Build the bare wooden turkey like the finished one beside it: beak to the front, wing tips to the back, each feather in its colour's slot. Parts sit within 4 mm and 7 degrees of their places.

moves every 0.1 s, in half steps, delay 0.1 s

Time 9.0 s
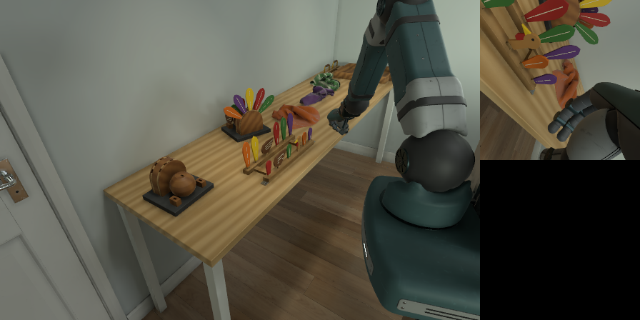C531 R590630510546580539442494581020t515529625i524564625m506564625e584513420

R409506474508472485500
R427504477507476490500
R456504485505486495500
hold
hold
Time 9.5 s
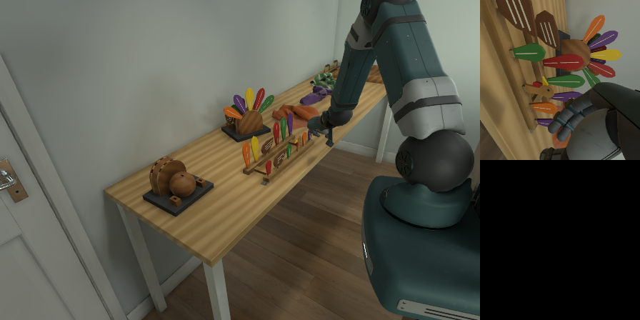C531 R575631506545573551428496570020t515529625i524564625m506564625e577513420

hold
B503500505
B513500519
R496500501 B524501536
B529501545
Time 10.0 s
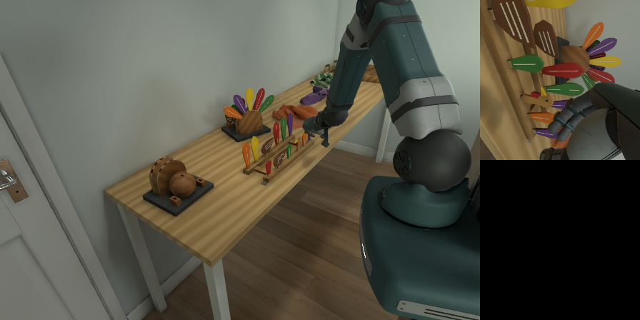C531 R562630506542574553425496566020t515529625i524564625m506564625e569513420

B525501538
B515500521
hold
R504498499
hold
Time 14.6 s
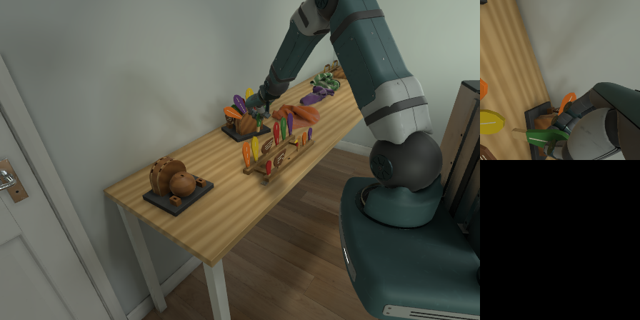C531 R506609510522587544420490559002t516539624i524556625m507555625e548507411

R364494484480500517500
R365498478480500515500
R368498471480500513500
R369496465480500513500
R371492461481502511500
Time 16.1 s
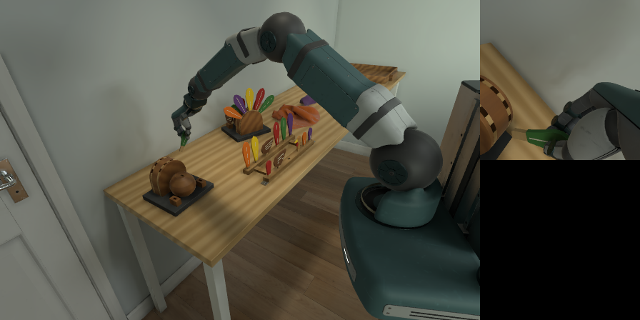C531 R443614489503599512422494562002t516539624i524556625m507555625e521524411

B483500513
B468499525
R508494497 B456499532
R506494497 B454499531
R500500500 B462499526
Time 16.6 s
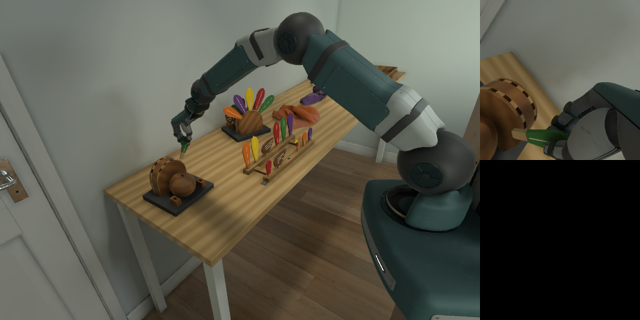C531 R448614473501599512416494554002t516539624i524556625m507555625e533524402

B477500517
R496504502
hold
hold
hold
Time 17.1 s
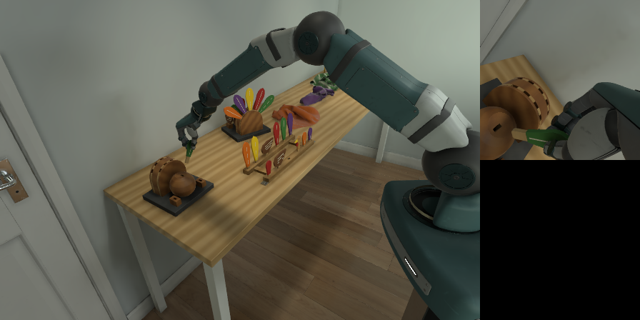C531 R450614469501599512415495552002t516539624i524556625m507555625e538524400

R502498498
hold
hold
hold
hold
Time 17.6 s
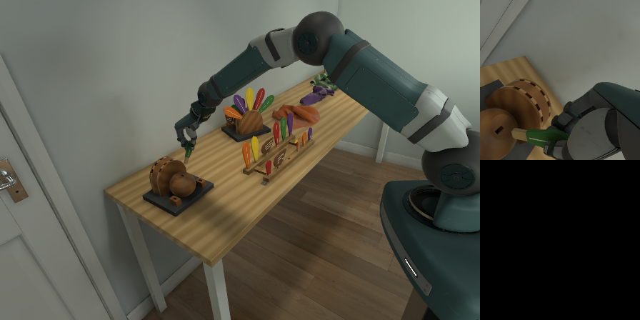C531 R450614468501599512414495551002t516539624i524556625m507555625e538524400

hold
R491502522500502500500
R479504545500506502500
R474508563498508502500
R472510569500508502500
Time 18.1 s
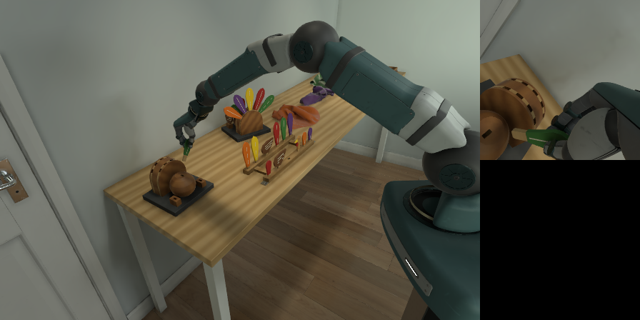C531 R446615476501599512416494554002t516539624i524556625m507555625e535532404

R474510565500508504500
R475510553500506504500
R481514529
R486520504500500502500
R492512494
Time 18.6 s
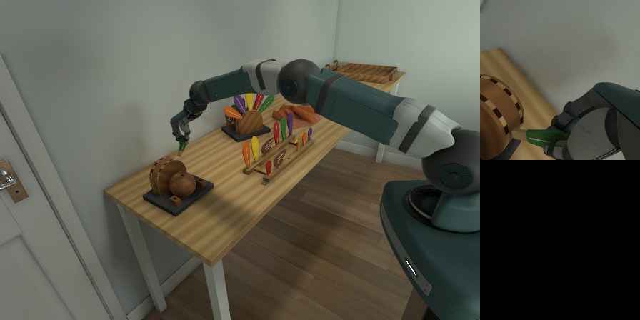C531 R440619486499599511419493558002t516539624i524556625m507555625e531549410

hold
hold
Rt501508498i499495498
R500500500
R498504498
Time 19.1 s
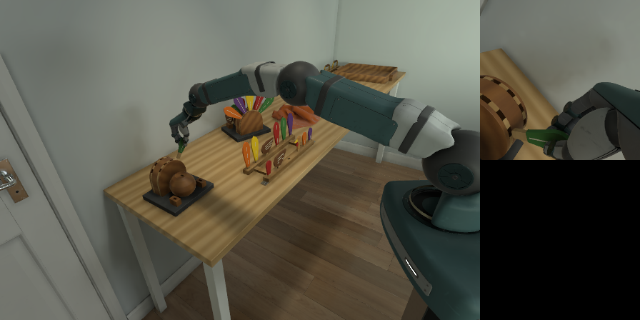C531 R440619486499599511419493558002t515539624i524556625m507555625e531549410

R496510494
R494512492
R494512492498500500500
hold
hold
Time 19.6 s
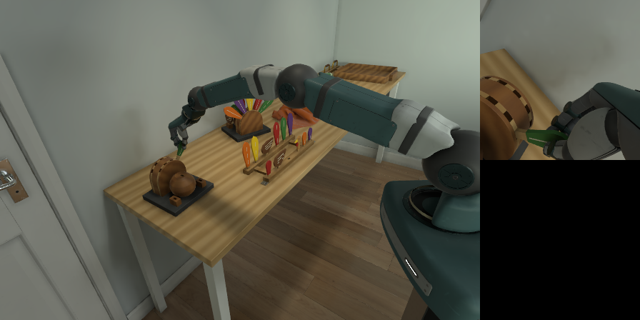C531 R439622484499599510419493558002t515538625i523556625m507555625e530550409

R500500500
hold
R500502500
R496506498498500498500
R494512496494502496500
R492516494
R494512494498500498500
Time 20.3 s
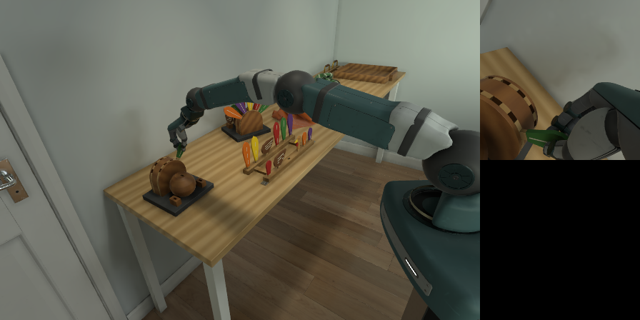C531 R438624484501600507419496559002t515538625i523556625m507555625e529555410

R498506494
R498502498t501509497i500497499m499496498
hold
hold
R500502498t501507498i499498499m500497498
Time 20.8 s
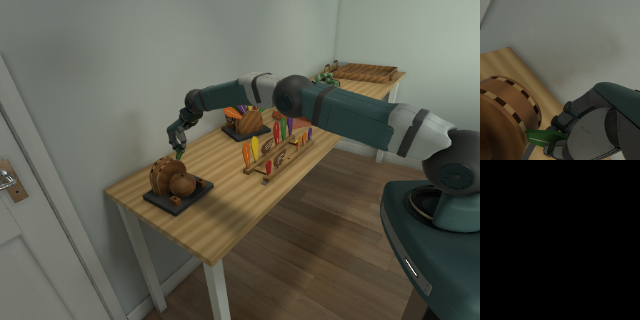C531 R437625483501600507419497558002t515539624i524556625m506555625e529556410

Rt500502500i500499500m500499500
Rt500499500i500501500m500501500
Rt500497500i500503500m500503500
Rt500495500i500505500m500505500
Rt501493499i500507500m500506500
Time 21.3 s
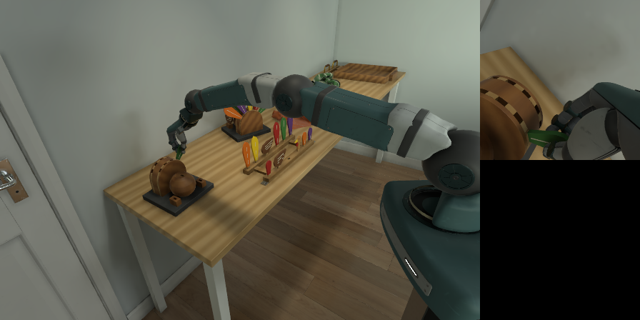C531 R437625483501600507419497558008t515536625i524559625m506558625e529556409

Rt500495499i500503500
Rt500498500i500501500
hold
hold
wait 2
R510478514t500498500i500502500m500502500
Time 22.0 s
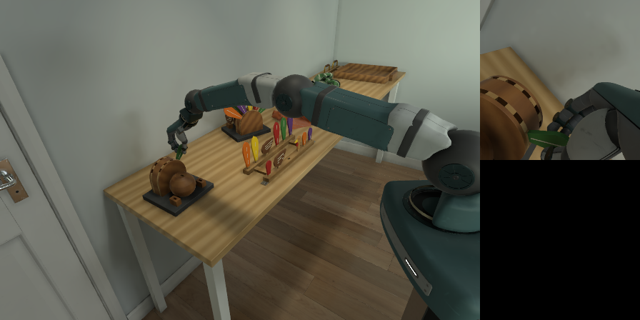C531 R437625483501600507419497558016t515531625i524562625m506563625e529556410

R523458527502502498500
R543448535504502498500
R561454534504502498500
R585474524506502498500
R606496515508502496500
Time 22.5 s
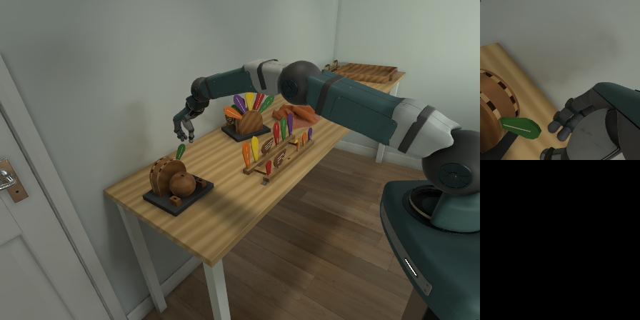C531 R448615490503599510420496560020t515529625i524564625m506564625e536541411

R620512503508502496500
R624522495508502496500
R626526487508502494500
R624526483508502494500
R623526479508502492500
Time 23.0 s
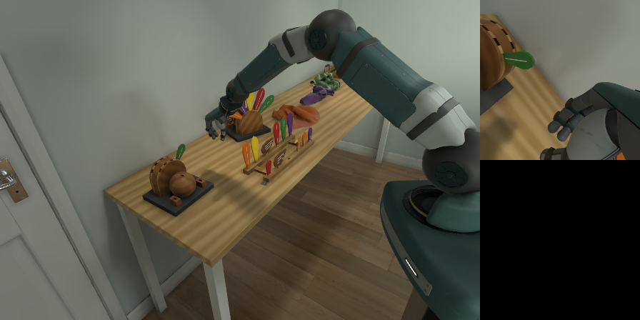C531 R480619490506598519421494561020t515529625i524564625m506564625e550519408

R621528477508502492500
R619530473508502492500
R615534469508502492500
R597546469506502494500
R573562476504502494500
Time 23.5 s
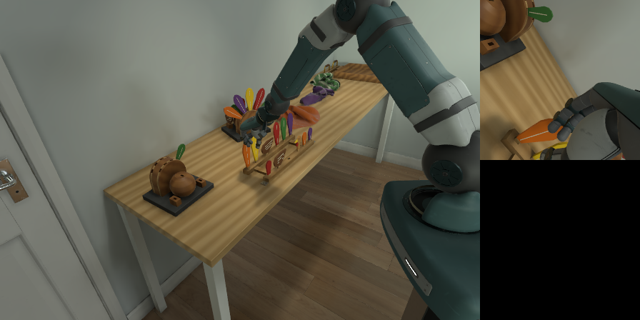C531 R511627482512596527421493561020t515529625i524564625m506564625e561511406

R544572487
R518574496
R506562500
R502548500
R500526500
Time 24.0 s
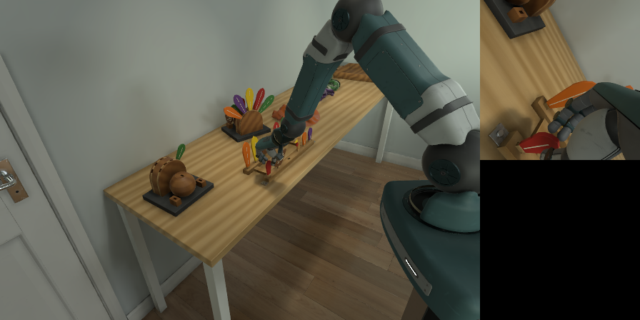C531 R519644480515595527422494562020t515529625i524564625m506564625e558519413

R500508500
hold
hold
Rt500506500i500496500m500495500
hold
Rt500506500i500496500m500495500
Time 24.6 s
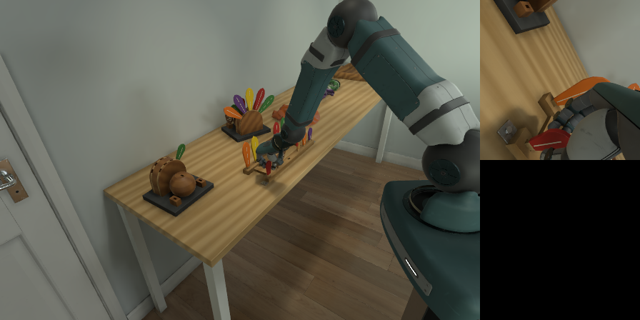C531 R519647480515595527422494562013t515533625i524561625m506561625e558520413

Rt500506500i500496500m500495500
Rt500505500i500496500m500495500
Rt500505500i500496500m500495500
Rt500502500i500495500m500495500
Rt500505498i499499499m500499499
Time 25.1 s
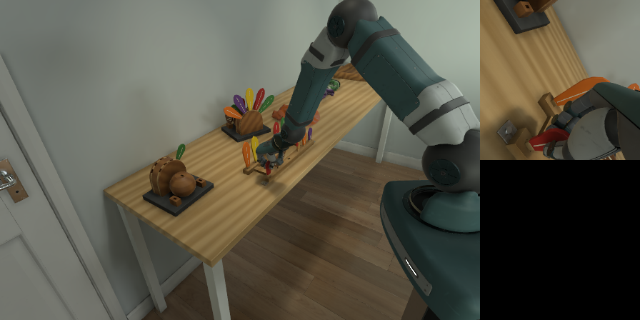C531 R519646480515595527422494562004t515538625i524557625m506556626e558520413

Rt501509497i499499499m500498498
Rt501513496i499498499m500497498
Rt501511497i499496499m500496498
Rm500495498
Rt501509497i499495498
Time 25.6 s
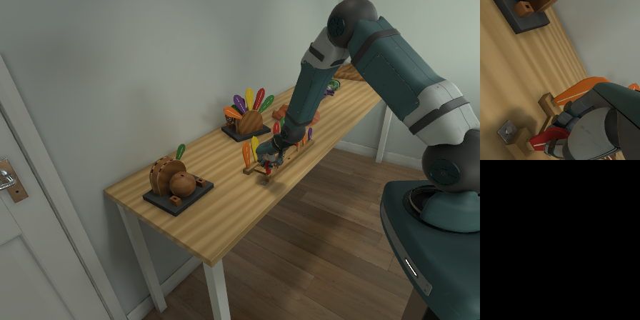C531 R519647480515595527422494562002t515540625i524557626m507556626e558520413

hold
hold
R500476500
R498452502
R492434516498504502500
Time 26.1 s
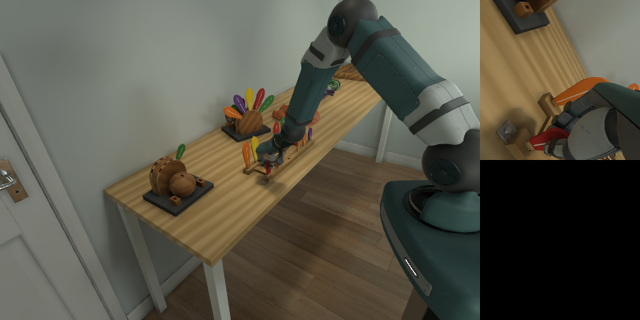C531 R519643480515595527422494562002t515540625i524557625m507556626e559517411

R483426532496508504500
R471418551492512506500
R464412565492514508500
R460408575490516510500
R460408579490518510500
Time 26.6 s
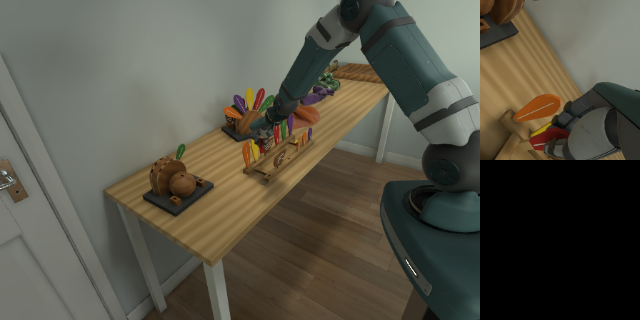C531 R512622492511597521428493569002t515540625i524557625m507556625e562512408

R462414575490516510500
R464422569492514510500
R470434561494512508500
R475448551494510506500
R487470528498506504500
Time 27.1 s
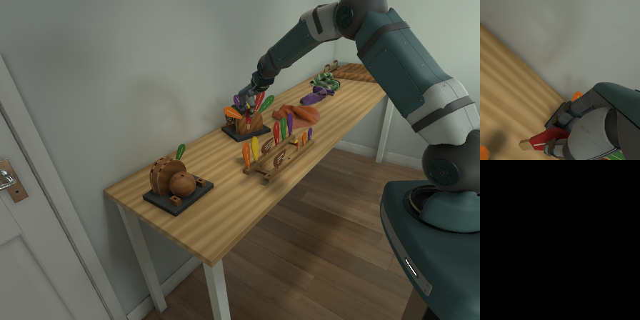C531 R502601510506599511439494579002t515540625i524557625m507556625e560518413

hold
R500498500
hold
B501500500
B510500503
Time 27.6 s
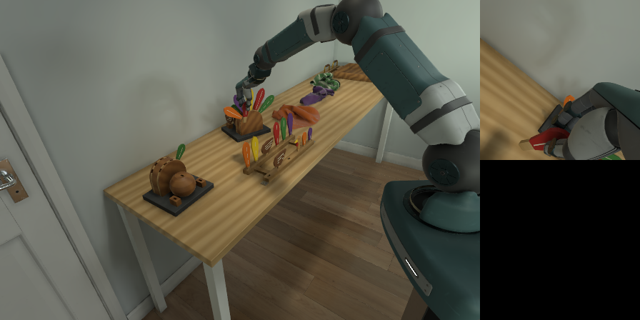C531 R501599512505599511440494580002t515540625i524557625m507556625e560518413

B525500507
B540500508
B549500507
B549500509
B542500508
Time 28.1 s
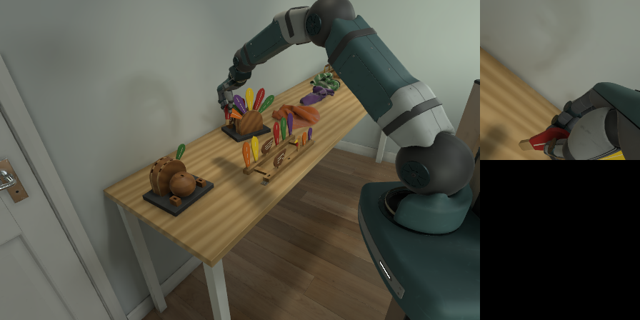C531 R476599508504599511437494577002t515540625i524557625m507556625e537518412

B528499505
B512499501
hold
hold
hold
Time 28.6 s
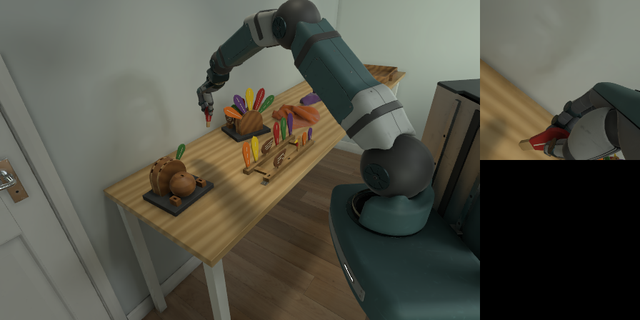C531 R466599508504599511436494577002t515540625i524557625m507556625e529518411

hold
hold
hold
hold
hold
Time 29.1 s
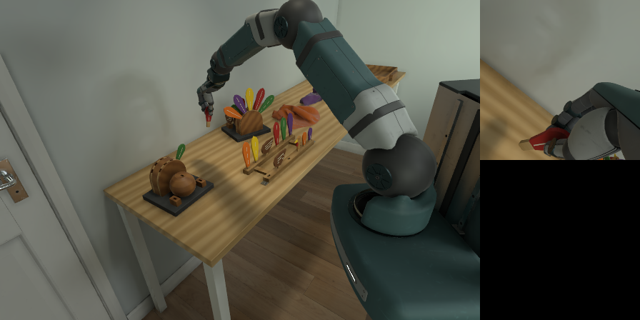C531 R465599507504599511436494577002t515540625i524557625m507556625e529518411

Ri500497499m499494497
R496500496 B500500500
R478500483500496500500
R459498469500492500500
R443498454500488500500
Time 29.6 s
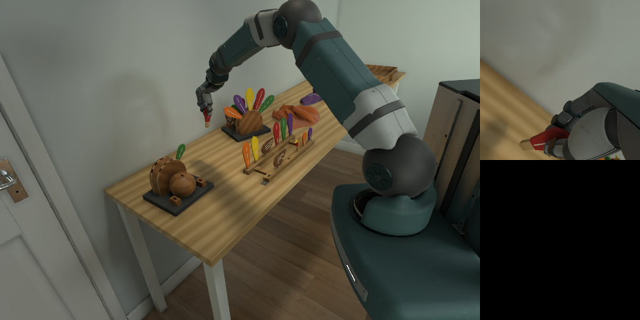C531 R462599505504599511434494575002t515540625i524557625m506556625e528518410

R434500442500484500500
R422504430502482500500
R418508422500480500500
R422512422500482500500
R432520428500484500500
